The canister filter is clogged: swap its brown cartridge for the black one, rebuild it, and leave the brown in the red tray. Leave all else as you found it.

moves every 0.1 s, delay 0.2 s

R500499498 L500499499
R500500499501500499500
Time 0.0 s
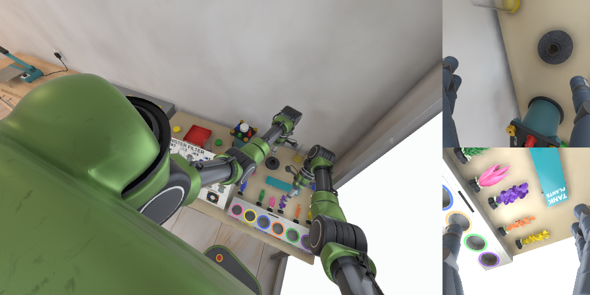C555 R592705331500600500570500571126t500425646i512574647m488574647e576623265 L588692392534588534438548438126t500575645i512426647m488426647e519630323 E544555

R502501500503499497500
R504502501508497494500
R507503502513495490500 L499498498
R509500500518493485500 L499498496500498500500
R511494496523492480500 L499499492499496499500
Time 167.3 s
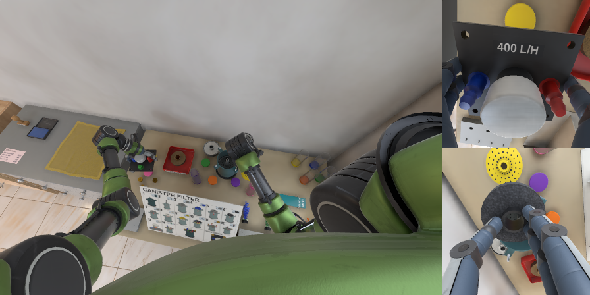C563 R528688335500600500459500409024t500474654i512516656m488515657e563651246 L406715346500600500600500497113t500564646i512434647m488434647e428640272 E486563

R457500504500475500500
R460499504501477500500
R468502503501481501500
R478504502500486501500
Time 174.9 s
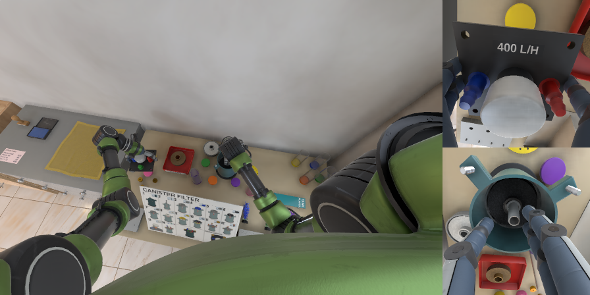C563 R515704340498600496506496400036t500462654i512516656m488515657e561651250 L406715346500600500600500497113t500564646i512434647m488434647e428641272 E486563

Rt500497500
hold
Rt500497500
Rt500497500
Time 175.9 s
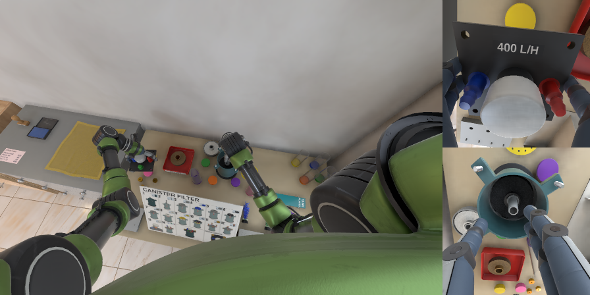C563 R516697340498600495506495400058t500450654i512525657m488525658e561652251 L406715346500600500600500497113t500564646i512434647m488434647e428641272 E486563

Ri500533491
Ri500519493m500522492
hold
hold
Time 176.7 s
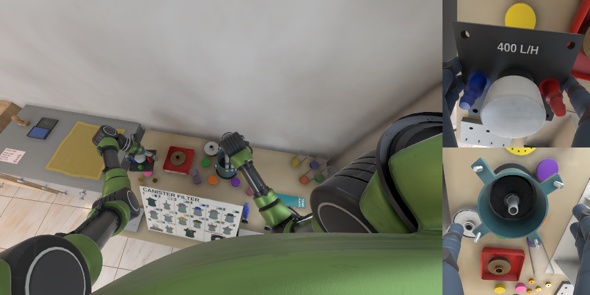C563 R516696340498600495506495400121t500430646i512569647m488568647e561652251 L406715346500600500600500497113t500564646i512434647m488434647e428641272 E486563

R501440499t500510499i500490499m500490499
R501430499t500511500i500489500m500489500
R501426499t500512500i500488500m500488500
R501425499t500512500i500488500m500487500
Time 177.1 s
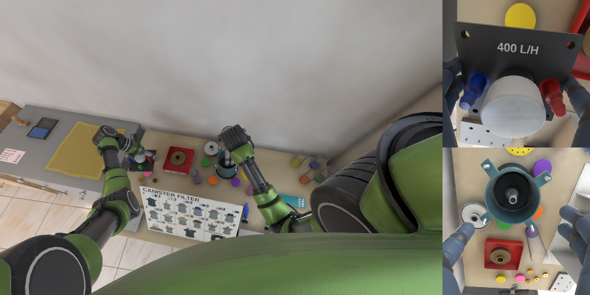C563 R515679340498600496506496400093t500444645i512555646m488554646e559652254 L406715346500600500600500497113t500564646i512434647m488434647e428641272 E486563

R501428498t500511500i500488500m500488500
R501434498t500512500i500488500m500488500
R501448498t500512500i500488500m500488500
R501463498t500512500i500488500m500488500
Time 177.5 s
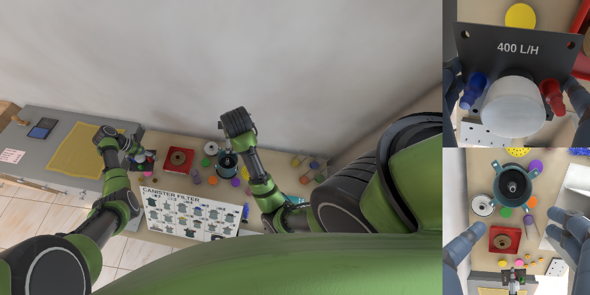C563 R515656340498600496506496400065t500458646i512540647m488540647e553652265 L406715346500600500600500497113t500564646i512434647m488434647e428641272 E486563

R501479499t500502500i500499500m500499500
R501490499t500506499i500495499m500496499
Rt500502500i500499500m500499500
Rt500505499i500496500m500496500
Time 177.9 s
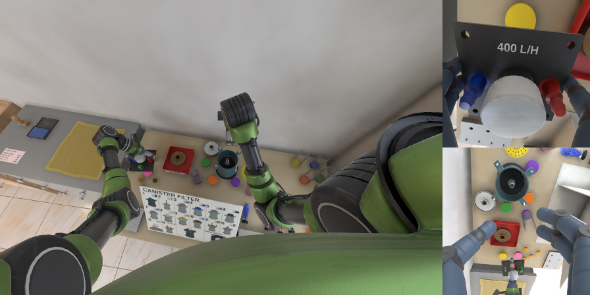C563 R515647340498600495506496400048t500467646i512532647m488532647e549651270 L406715346500600500600500497113t500564646i512434647m488434647e428641271 E486563

Rt500503500
hold
R500501500t500507499i500495499m500495499
R498505503t500501500i500499500m500499500
R492515511501500500500t500499500i500499500
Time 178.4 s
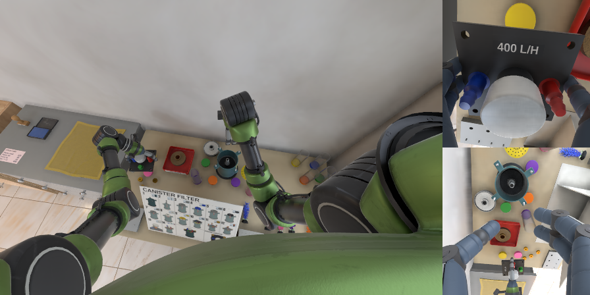C563 R515647340498600495506495400039t500472645i512529646m488528646e549651271 L406715346500600500600500497113t500564646i512434647m488434647e428641271 E486563

R486527521t500497501
R479540531502500499500
R474548538
R471552542502500499500
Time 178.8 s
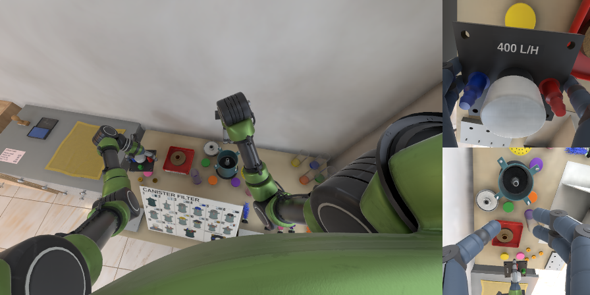C563 R512654346499600496506496400038t500472645i512527646m488527646e548650272 L406715346500600500600500497113t500564646i512434647m488434647e428641272 E486563

R469554543503500500500
R470555543503500500500
R471556541503500500500
R475560537503500500500
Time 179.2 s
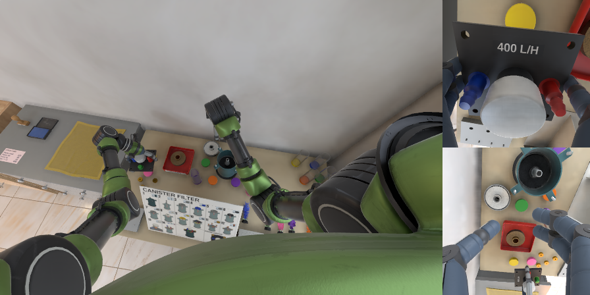C563 R502671359500600497506497400038t500472646i512527646m488527646e545649276 L406715346500600500600500497113t500564646i512434647m488434647e428641271 E486563

R479564531
R486570521
R492572512
R497572504
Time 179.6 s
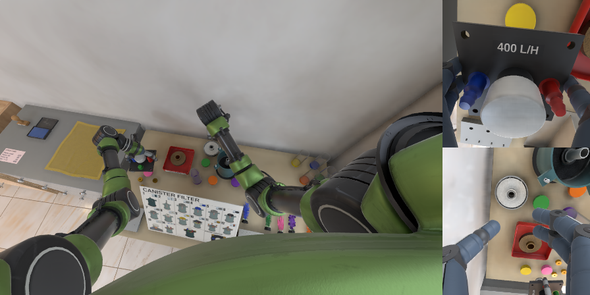C563 R495691370501600499506499400038t500472646i512527646m488527646e542648281 L406715346500600500600500497113t500564646i512434647m488434647e428641271 E486563

R499568500
R501559499
R501548499
R501535499
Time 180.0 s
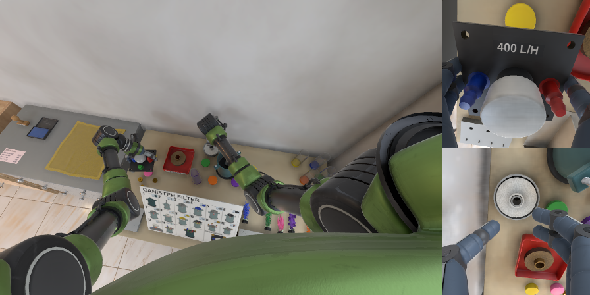C563 R494713372501600499506499400038t500472646i512527646m488527646e541647281 L406715346500600500600500497113t500564646i512434647m488434647e428641271 E486563

R501523499
R501513499
hold
hold
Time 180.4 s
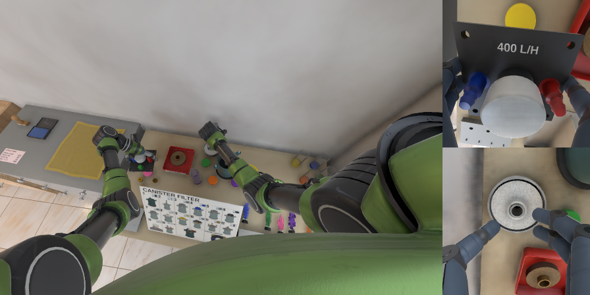C563 R494722372500600500506500400038t500472646i512527646m488527646e541647283 L406715346500600500600500497113t500564646i512434647m488434647e428641271 E486563

hold
hold
R501505499
R500511499
R500520499
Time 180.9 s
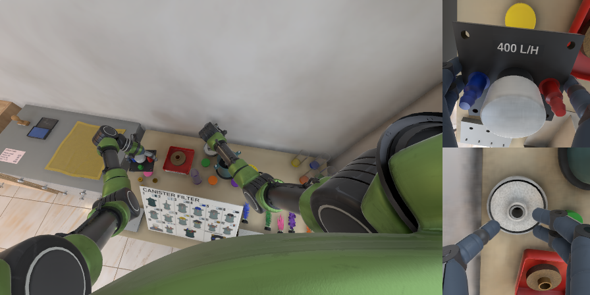C563 R494723372500600500506500400038t500472646i512527646m488527646e541647283 L406715346500600500600500497113t500564646i512434647m488434647e428641271 E486563

R500526499
R501525499
R501519499
R501511499
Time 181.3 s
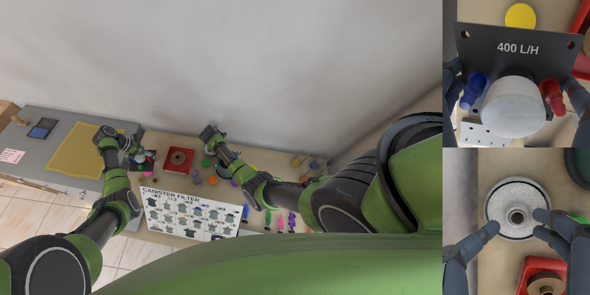C563 R494729372500600500506500400038t500472646i512527646m488527646e540646284 L406715346500600500600500497113t500564646i512434647m488434647e428641271 E486563

hold
hold
hold
hold
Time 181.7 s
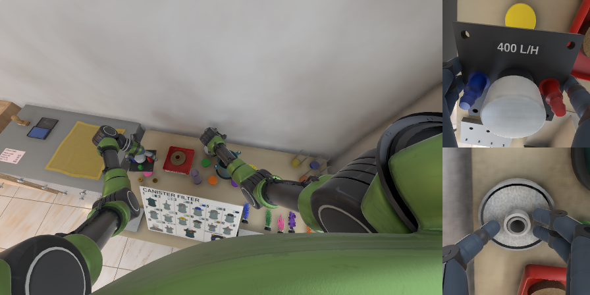C563 R494733372500600500506500400038t500472646i512527646m488527646e538646286 L406715346500600500600500497113t500564646i512434647m488434647e428641271 E486563

Rt500509500i500492500m500492500
Rt500512500i500489500m500489500
Rt500513500i500489500m500489500
Rt500501499
Rt500504498i500498499m500498499
Rt500509495i500495497m500495497
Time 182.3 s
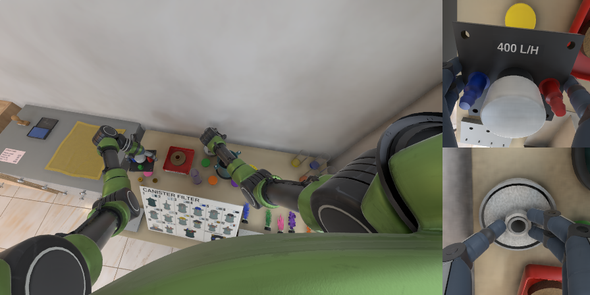C563 R494733372500600500506500400024t500480647i512520647m488521647e538645286 L406715346500600500600500497113t500564646i512434647m488434647e428641271 E486563

Rt500513495i500494497m500494497
hold
R501498499i500492498m500492498
R501496499t500510497
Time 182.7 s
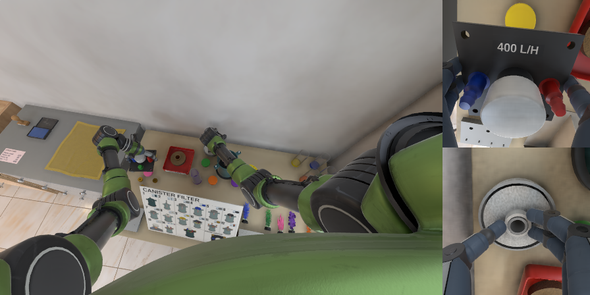C563 R494733372500600500506500400023t500480645i512520646m488521646e538645286 L406715346500600500600500497113t500564646i512434647m488434647e428641271 E486563

R501493499
R501489499
R501485499
R501482499
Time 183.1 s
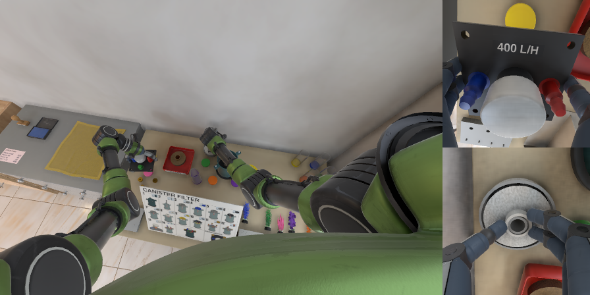C563 R494732372500600500506500400023t500481645i512521647m488521647e539646285 L406715346500600500600500497113t500564646i512434647m488434647e428641271 E486563

R501481499
R501482499
R501485499
R501489499
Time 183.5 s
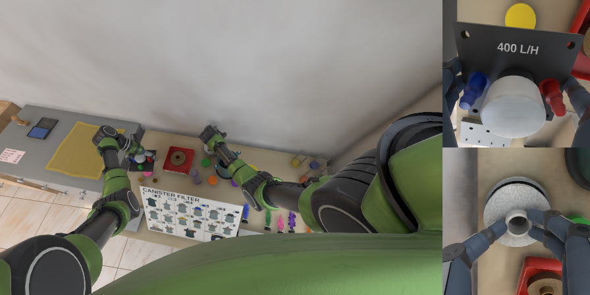C563 R494727372500600500506500400023t500481645i512521647m488521647e540647284 L406715346500600500600500497113t500564646i512434647m488434647e428641271 E486563

R501493499
hold
hold
hold
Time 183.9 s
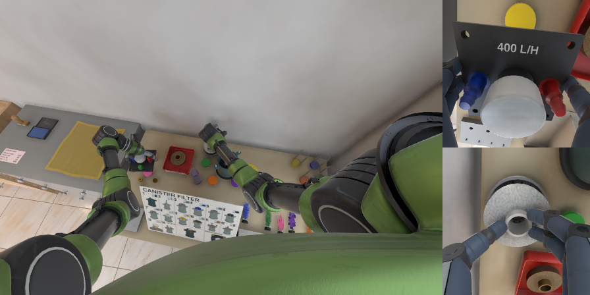C563 R494724372500600500506500400023t500481645i512521647m488521647e540647283 L406715346500600500600500497113t500564646i512434647m488434647e428641271 E486563

R501493499
R501485499
R501469499
R502455499
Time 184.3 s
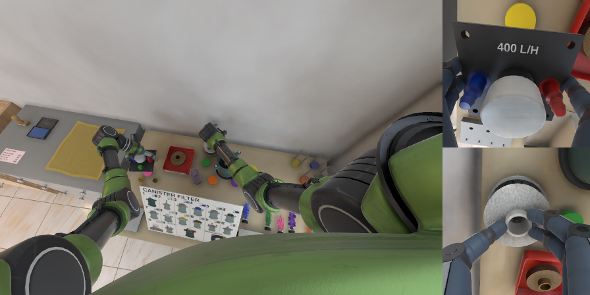C563 R494723372500600500506500400023t500481645i512521647m488521647e540647283 L406715346500600500600500497113t500564646i512434647m488434647e428641271 E486563

R507442498500501500500i500491497m500491497
R515434496500502500500
R527433493500504500500
R539438490499505500500
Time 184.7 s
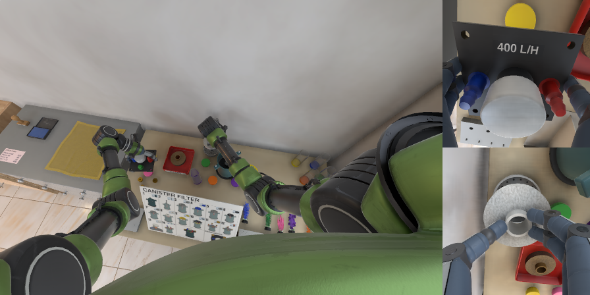C563 R496707371500600500505500400023t500481645i512520646m488521646e543648280 L406715346500600500600500497113t500564646i512434647m488434647e428641271 E486563

R551448488499507500500
R560458486498508500500
R567472484499509500500
R571486483498510500500
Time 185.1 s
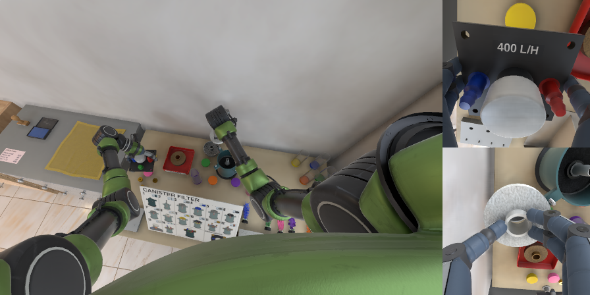C563 R509689368500600500499500400023t500481645i512520646m488521646e548650275 L406715346500600500600500497113t500564646i512434647m488434647e428641271 E486563

R572503483499510500500
R570517484499510500500
R566531484499510499500
R562541485499509499500
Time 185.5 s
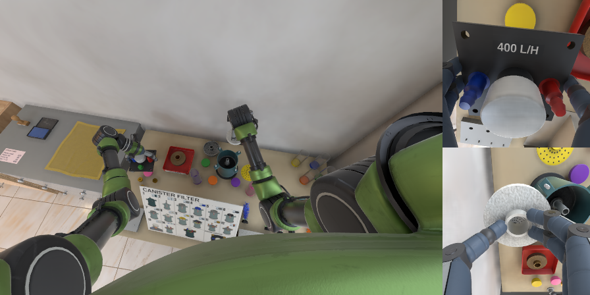C563 R528686364499600499489498401023t500481645i512520646m488521646e553651268 L406715346500600500600500497113t500564646i512434647m488434647e428641271 E486563

R557548486499508499500
R555552487499508500500
R551555488499507500500
R547558488500507500500
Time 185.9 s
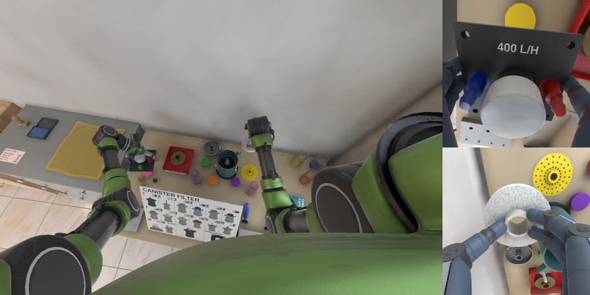C563 R549701359499600497479497402023t500481645i512520646m488521646e557652257 L406715346500600500600500497113t500564646i512434647m488434647e428641272 E486563

R539560490500505499500
R530560492500504499500
R518554495
R509546497
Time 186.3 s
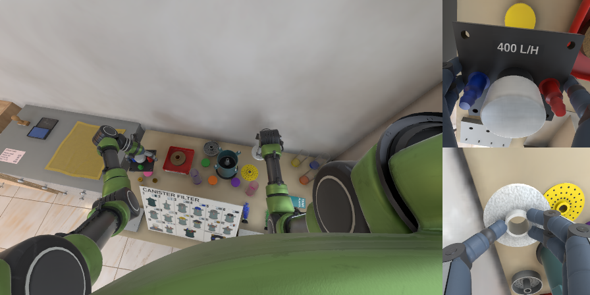C563 R563720355499600496472496404023t500481645i512520646m488521646e556652255 L406715346500600500600500497113t500564646i512434647m488434647e428641272 E486563

R504534498t500509498i500491497m500491497
R501523499
hold
hold
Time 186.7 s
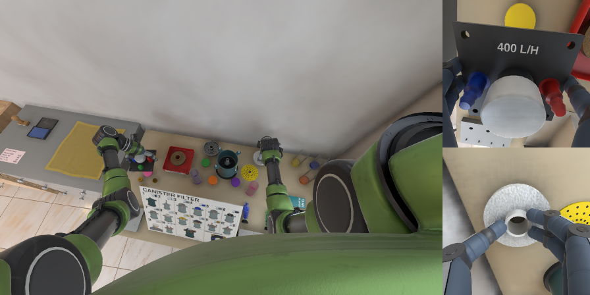C563 R565732355499600496472496404023t500480645i512520646m488520646e556652256 L406715346500600500600500497113t500564646i512434647m488434647e428641271 E486563

R500501499
hold
hold
hold
